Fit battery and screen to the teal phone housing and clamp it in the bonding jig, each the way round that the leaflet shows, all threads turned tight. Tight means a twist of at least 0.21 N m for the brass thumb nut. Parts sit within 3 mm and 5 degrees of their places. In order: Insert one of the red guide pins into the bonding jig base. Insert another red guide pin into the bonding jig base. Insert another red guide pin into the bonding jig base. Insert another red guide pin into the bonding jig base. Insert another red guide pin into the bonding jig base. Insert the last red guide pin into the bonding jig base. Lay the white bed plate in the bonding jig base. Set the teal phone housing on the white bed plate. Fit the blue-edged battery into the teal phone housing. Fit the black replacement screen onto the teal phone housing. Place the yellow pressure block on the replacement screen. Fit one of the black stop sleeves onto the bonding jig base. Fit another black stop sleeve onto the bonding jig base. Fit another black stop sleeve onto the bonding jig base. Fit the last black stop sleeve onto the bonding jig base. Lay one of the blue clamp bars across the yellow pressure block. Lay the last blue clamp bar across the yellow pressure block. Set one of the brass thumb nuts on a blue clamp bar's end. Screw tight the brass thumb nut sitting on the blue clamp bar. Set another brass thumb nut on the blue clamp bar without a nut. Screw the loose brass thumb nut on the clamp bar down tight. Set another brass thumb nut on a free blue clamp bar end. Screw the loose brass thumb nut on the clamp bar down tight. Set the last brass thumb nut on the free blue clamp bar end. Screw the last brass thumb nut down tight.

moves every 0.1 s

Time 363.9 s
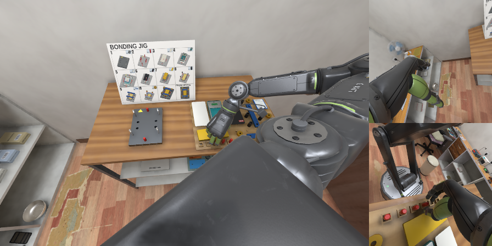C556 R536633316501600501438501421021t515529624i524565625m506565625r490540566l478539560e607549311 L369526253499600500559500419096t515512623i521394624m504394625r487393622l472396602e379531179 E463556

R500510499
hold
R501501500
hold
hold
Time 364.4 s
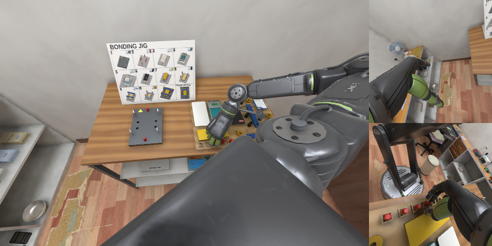C556 R536636316501600501438501421021t515529624i524565625m506565625r490540566l478539560e606550313 L369526253499600499559500419096t515512623i521394624m504394625r487393622l472396602e379531179 E463556

Rt500504500i500496500m500495500
hold
Rt500504500i500495500m500495500
Rt500504500i500495500m500495500
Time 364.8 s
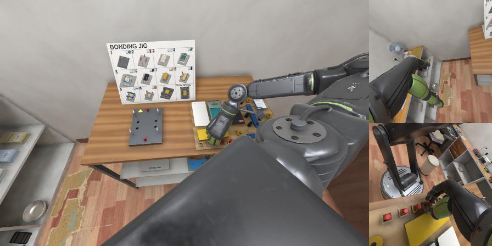C556 R536636316501600501438501421012t515533624i524560625m506560625r490540566l478539560e606550312 L369526253499600499559500419096t515512623i521394624m504394625r487393622l472396602e379531179 E463556

Rt500504500i500495500m500495500
Rt500504500i500495500m500495500
Rt500504500i500495500m500494500
Rt500499500i500495500m500499499
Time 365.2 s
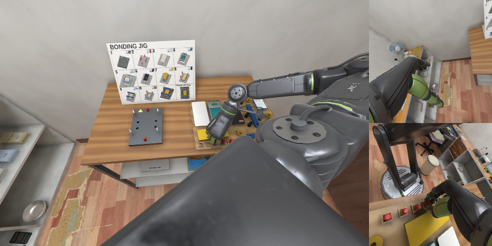C556 R536636316501600501438501421006t515535625i524555626m506556626r490540566l478539560e606550312 L369526253499600499559500419096t515512623i521394624m504394625r487393622l472396602e379531179 E463556

Rt500502500i499499500m500498499
R500500500t500507498i499498499m500497498r500500499l501500499
R500498500t501510497r500500497l501500497
R500489500t501508498
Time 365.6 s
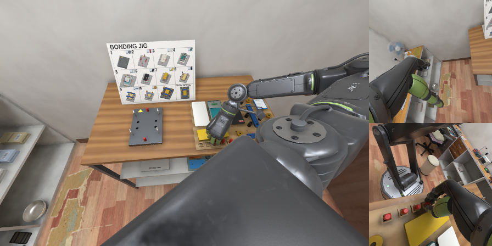C556 R536635316501600501438501421004t515536624i524555626m506556626r490540564l479539558e606550312 L369526253499600499559500419096t515512623i521394624m504394625r487393622l472396602e379531179 E463556

R497480501t500506498r500500497
R483479506500502500500r500500497l500500497
R467482512500505500500
R455488517500507500500r500500497l500501498
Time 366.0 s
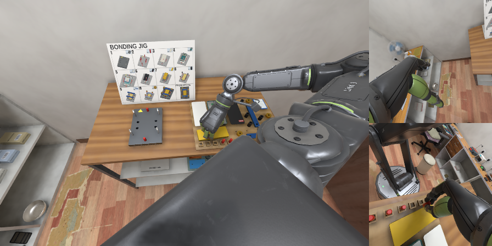C556 R526627320501600501435501424004t515536624i524555626m506556626r490540561l479539555e604551315 L369526253499600500559500419096t515512623i521394624m504394625r487393622l472396602e379531180 E463556

R450493518500509500500
R449496518500510501500e468512533
R449497518500509501500r500501499l500501499
R449497517500509500500t500507498i499496498m500496498r500501499
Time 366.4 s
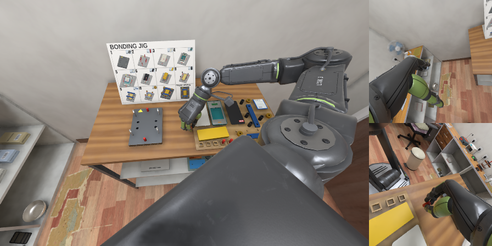C556 R504626328501600500425501434004t515536624i524555626m507556626r490541559l478540554e591556329 L369526253499600499559500419096t515512623i521394624m504394625r487393622l472396602e379531179 E463556

R449498516500510500500t500508498r500501498l500501498
R448498515501510501500m499495498
R448498514501509501500t500508497r500501498l500501498
R448497513501509501500
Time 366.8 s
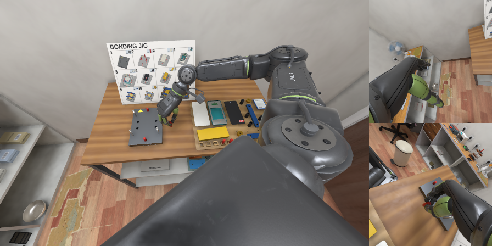C556 R485626334501600500417501444003t515537624i524554625m506555626r490542558l478541552e573560339 L369526253499600499559500419096t515512623i521394624m504394625r487393622l472396602e379531179 E463556

R448497512501510501500m500496498
R448498510501510500500r499501499e456501513
R448499507501509500500e453499511
R450501503500509501500e455502507
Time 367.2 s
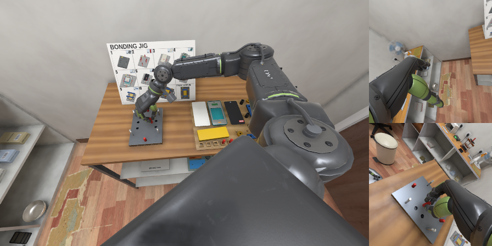C556 R462626339502600500410502456003t516537624i524554625m506555625r490543556l478542551e554561345 L369526253499600499559500419096t515512623i521394624m504394625r487393622l472396602e379531179 E463556

R453503499500509501500e457502504
R462505493501507501500e464504501
R472508490501504500500e473505499
R485510492501502501500e483504499
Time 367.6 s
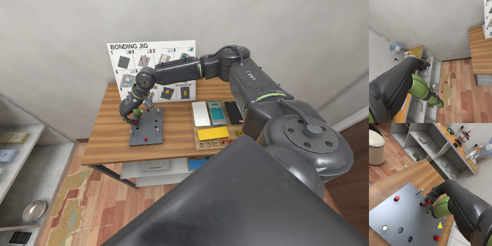C556 R443629336501600500406501466003t516537624i524554625m506555625r489543556l478542551e538563346 L369527253500600500559500419096t515512623i521394624m504394625r487393622l472396602e380531179 E463556

R496512496t499505499i499498500m500497499e492505499
R501508499r500500501l501500501e499506499
Ri499498499l501499501
R502499500500500500500
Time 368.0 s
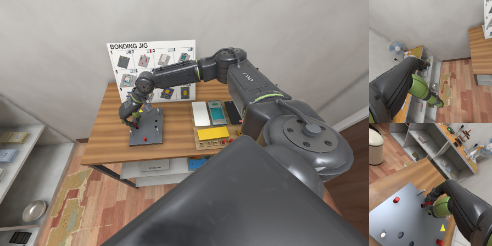C557 R443632336501600501406501466004t515536624i524555625m506556626r490543557l478541552e536564346 L369526253499600499559500419096t515512623i521394624m504394625r487393622l472396602e379531179 E463556

hold
R501499500
R501501499
R502503499r500499501l500500501
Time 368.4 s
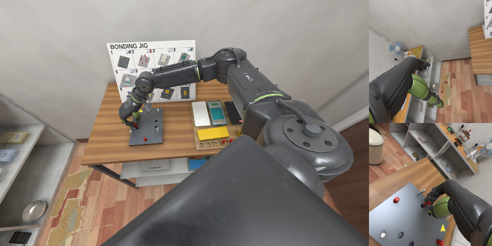C556 R443632336501600501406501466004t515537624i524555625m506556626r490543557l478541552e536565346 L369526253500600500559500419096t515512623i521394624m504394625r487393622l472396602e380531179 E463556

R502504500
R501504500
R501504499
R501505499
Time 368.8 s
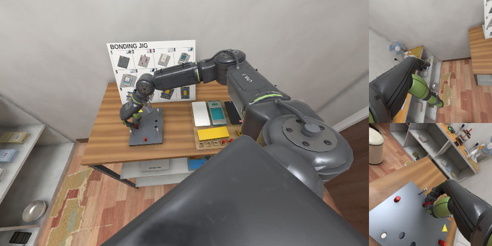C556 R443634336501600501406501466004t515537624i524555625m506556626r490542558l478541553e536566345 L369526253500600500559500419096t515512623i521394624m504394625r487393622l472396602e379531179 E463556

R501505500
R501505500
R501504500
R501503500
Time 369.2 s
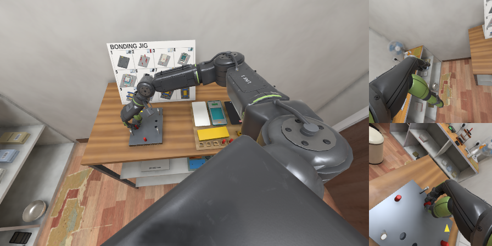C556 R443637336501600501406501466004t515536624i524555625m506556626r490542558l478541553e536567345 L369526253500600500559500419096t515512623i521394624m504394625r487393622l472396602e379531179 E463556

R501502500
hold
Rt499506498m500496498
Rt500507498r500501499
Rt500504499m500498499
Rt500501500i500499500m500499500r500499500
Rt500498500i500502500m500502500r500499500
Rt500496500i500504500m500504500
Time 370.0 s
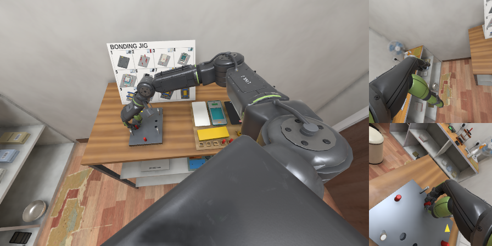C556 R443637336501600501406501466006t515534625i524555625m506556626r490541558l478541553e536567345 L369526253500600500559500419096t515512623i521394624m504394625r487393622l472396602e379531179 E463556

Rt500492500i501509500m500511500r500500501l500500501
Ri500509500r500499504l500499503
Rt500497500m500506500l501499504
Rm500501500r500499504l500500503
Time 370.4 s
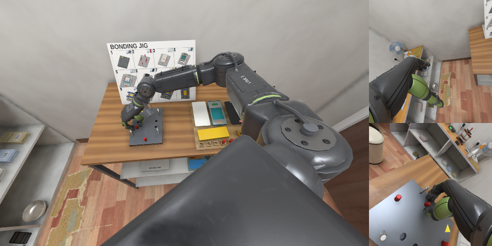C557 R443637336501600501406501466022t515528625i524564625m506566626r490540561l478540556e536568345 L369526253500600499559500419096t515512623i521394624m504394625r487393622l472396602e380531179 E463556

Rr500500504l500500502
Rr500500502l500500502
R502494500r500500502
R503484500
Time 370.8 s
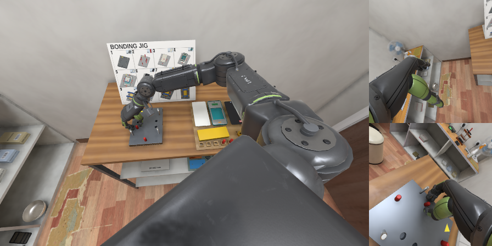C557 R443636336501600501406501466021t515529625i524565625m506565626r490540565l478540558e536567345 L369526253500600500559500419096t515512623i521394624m504394625r487393622l472396602e380531179 E463556

R509478503r500500501
R524480508500497500500r500500501l501499501
R540485511500494500500e535491501
R549490507500492500500e543493498
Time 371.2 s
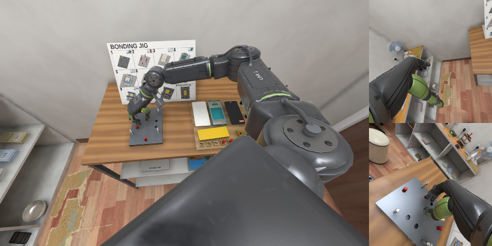C556 R455628339501600501408501461021t515529625i524565625m506565626r490540566l479539559e546563346 L369526253500600500559500419096t515512623i521394624m504394625r487393622l472396602e380531179 E463556

R553494501500492500500e544494495
R553497495499492500500
R552497492499492500500
R552498490500491500500
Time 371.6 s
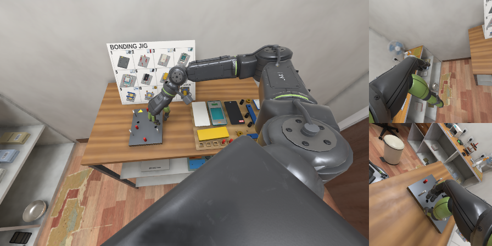C557 R477627337500600501413501450021t515529625i524565625m506565626r490540566l479539560e565561342 L369526253500600500559500419096t515512623i521394624m504394625r487393622l472396602e379531179 E463556

R552498489500491499500
R551498488499492499500
R551498487499492500500
R551498486500491500500
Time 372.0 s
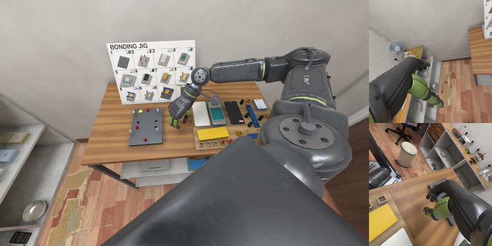C556 R499626331500600501420500439021t515529625i524565625m506565626r490540566l479539560e584559334 L369526253500600499559500419096t515512623i521394624m504394625r487393622l472396602e379531179 E463556

R551498486500491499500
R550498485499492499500
R550498484499492499500
R550498484500492499500
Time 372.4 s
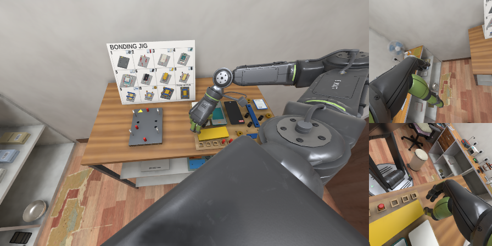C556 R518626326500600501428501431021t515529625i524565625m506565626r490540566l479539560e599554322 L369526253499600499559500419096t515512623i521394624m504394625r487393622l472396602e379531179 E463556

R549499484500492500500
R546501485500492500500
R541503486499493499500e518491473
R534506488499495499500
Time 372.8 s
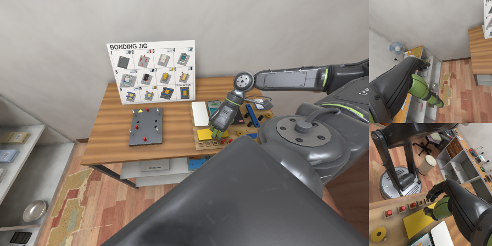C556 R539626318500600500437500423021t515529625i524565625m506565626r490540566l479539560e609548308 L369526253499600500559500419096t515512623i521394624m504394625r487393622l472396602e379531179 E463556

R524508491500497500500
R514510495500498499500
R506510499
R501506500
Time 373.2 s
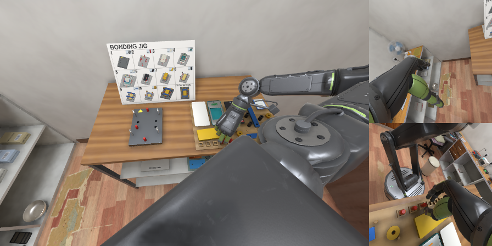C556 R545631316501600500439501421021t515529625i524565625m506565626r490540566l479539560e611546304 L369526253499600500559500419096t515512623i521394624m504394625r487393622l472396602e379531179 E463556

hold
hold
hold
R500505500
R499511500
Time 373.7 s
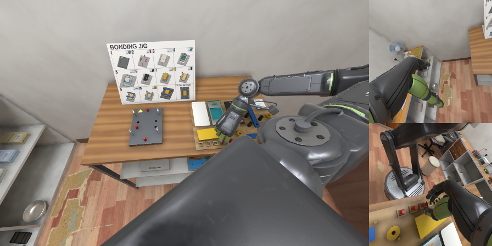C556 R545632316501600501438501421021t515529625i524565625m506565626r490540566l479539560e610547305 L369526253499600500559500419096t515512623i521394624m504394625r487393622l472396602e379531179 E463556

R499513500
R500510500
R501506499
hold
